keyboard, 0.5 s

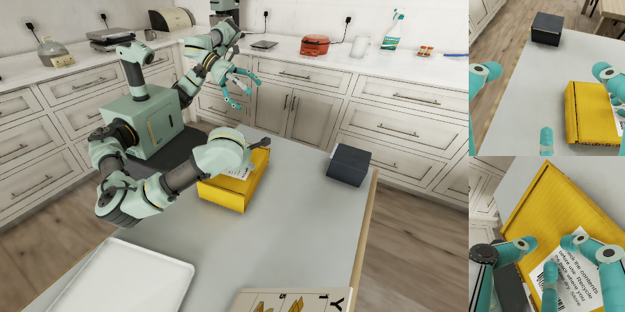R 19 444 521, 17 69 70, -16 72 -67, 31, tips 0 -21 147, 21 14 148, -18 16 147. L 46 313 714, 77 53 -36, -5 -50 -86, 109, tips 0 63 147, 54 -31 147, -54 -32 147. Base. Camera 555, 0 64 76, 100 1 0

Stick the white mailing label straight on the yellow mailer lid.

R> a21 f15 w8 z5 index -3 -3 0 middle 2 0 0 L> a1 r1
